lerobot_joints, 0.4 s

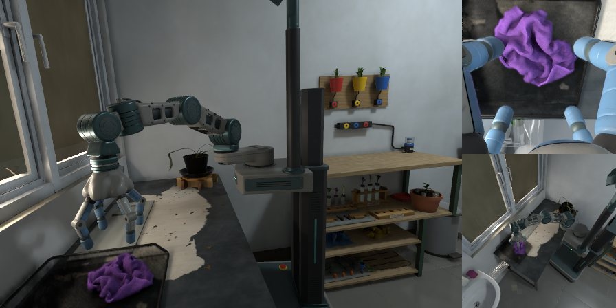R joints -25 -35 61 42 -3 77 -84, 479 532 145, -1 1 -100, -83 56 1, 110, tips 0 -65 157, 64 0 157, 0 65 157, -64 0 157. Torso joints 581. Base. Camera 161 1067 424, 3 -98 -18, -100 -2 -5
{"j1.pos": -24.7, "j2.pos": -34.5, "j3.pos": 61.3, "j4.pos": 42.0, "j5.pos": -2.5, "j6.pos": 76.7, "j7.pos": -84.4, "grip.pos": 69, "thumb_x.pos": 0.0, "thumb_y.pos": -64.6, "thumb_z.pos": 157.2, "index_x.pos": 64.4, "index_y.pos": 0.0, "index_z.pos": 157.3, "middle_x.pos": 0.0, "middle_y.pos": 64.6, "middle_z.pos": 157.3, "ring_x.pos": -64.4, "ring_y.pos": 0.0, "ring_z.pos": 157.5, "t1.pos": 580.9, "forward.pos": 0.0, "left.pos": 0.0, "turn_left.pos": 0.0}

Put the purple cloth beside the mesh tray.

{"j1.pos": -25.7, "j2.pos": -33.2, "j3.pos": 60.5, "j4.pos": 41.1, "j5.pos": -3.1, "j6.pos": 78.6, "j7.pos": -84.2, "grip.pos": 69, "thumb_x.pos": 0.0, "thumb_y.pos": -64.7, "thumb_z.pos": 157.1, "index_x.pos": 64.8, "index_y.pos": 0.0, "index_z.pos": 157.4, "middle_x.pos": 0.0, "middle_y.pos": 64.7, "middle_z.pos": 157.4, "ring_x.pos": -64.6, "ring_y.pos": 0.0, "ring_z.pos": 157.6, "t1.pos": 581.0, "forward.pos": 0.0, "left.pos": 0.0, "turn_left.pos": 0.0}
